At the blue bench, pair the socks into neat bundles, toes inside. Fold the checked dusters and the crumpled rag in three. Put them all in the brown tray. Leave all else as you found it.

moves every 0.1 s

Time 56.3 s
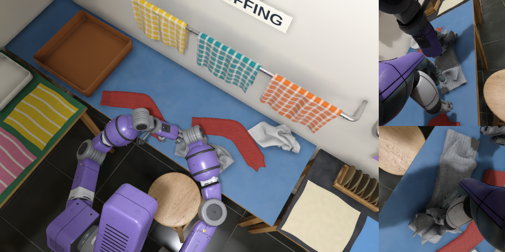C569 R528827338573560466459577548000t515540624i522554626m504554625r487552622e522785275 L481821354500600500400500506044t515483624i521424625m504423625r487423621e400812337

R498496501t501484500i499516500m500515500r500520500
R499496501500500501500t501481501i499517500m500516501
R499496501501500501500t500487501i500510500m500508501
R499496501501500501500t500496500i500503500r500503500
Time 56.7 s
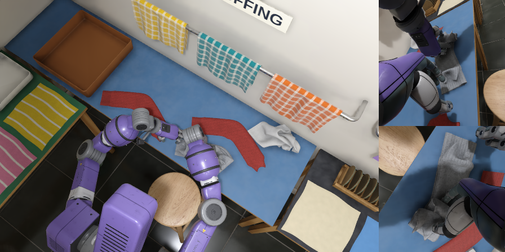C569 R527825338572561467458577549032t515523624i521570625m504570626r487569622e522784275 L481821354500600500400500506044t515483624i521424625m504423625r487423621e400812337

R498496501501499501500i500499500m500499500r500501500
R498496502501499502500t500501500
R498496501
hold
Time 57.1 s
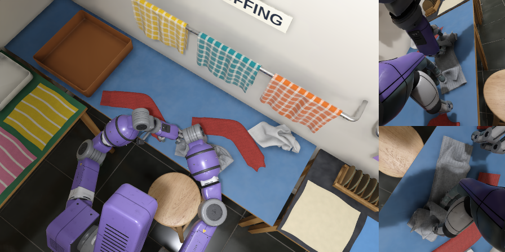C569 R527824338571563468456575549030t515524624i521569625m504569626r487570622e522783275 L481821354500600500400500506044t515483624i521424625m504423625r487423621e400812337

R499499500
hold
hold
R496497503502500504500
R492494505504500507500
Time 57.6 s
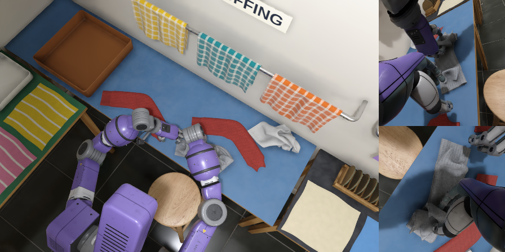C569 R525823339569566469453573551030t515524624i521569625m504569626r487570622e522783275 L481821354500600500400500506044t515483624i521424625m504423625r487423621e400812337

R491489506505501511500
R493485505506501513500
R498479502507503514500
R503474498508505514500
